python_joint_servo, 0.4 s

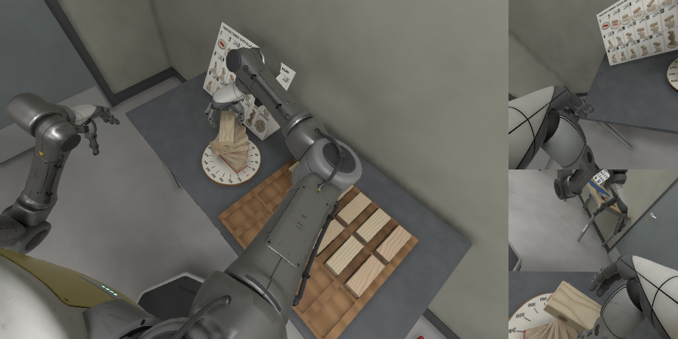R joints 69 28 -57 75 101 -75 -58, 664 8 951, 0 0 -100, -35 94 0, 62, tips 12 12 134, 26 90 136, 7 90 136, -11 43 71. L joints 6 23 -6 140 8 -109 33, 476 337 948, -1 0 -100, -97 -26 1, 104, tips 9 10 133, 25 -112 135, 6 -113 135, -11 -113 131. Torso joints 767. Base. Camera 175 -276 1587, 48 19 -86, 37 -93 1
right.servo_j([1.200, 0.485, -0.993, 1.310, 1.769, -1.313, -1.007])
right.gripper.move(0.062)
right.move_thumb(0.012, 0.012, 0.134)
right.move_index(0.026, 0.090, 0.136)
right.move_middle(0.007, 0.090, 0.136)
right.move_ring(-0.011, 0.043, 0.071)
left.servo_j([0.102, 0.398, -0.100, 2.450, 0.132, -1.910, 0.568])
left.gripper.move(0.104)
left.move_thumb(0.009, 0.010, 0.133)
left.move_index(0.025, -0.112, 0.135)
left.move_middle(0.006, -0.113, 0.135)
left.move_ring(-0.011, -0.113, 0.131)
torso.move(0.767)
base.move(0.000, 0.000, 0.000)

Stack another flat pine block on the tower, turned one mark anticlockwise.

right.servo_j([1.119, 0.743, -0.965, 1.642, 1.765, -1.234, -0.775])
right.gripper.move(0.063)
right.move_thumb(0.012, 0.011, 0.134)
right.move_index(0.026, 0.091, 0.136)
right.move_middle(0.007, 0.091, 0.136)
right.move_ring(-0.011, 0.044, 0.071)
left.servo_j([0.099, 0.397, -0.101, 2.447, 0.130, -1.905, 0.568])
torso.move(0.768)
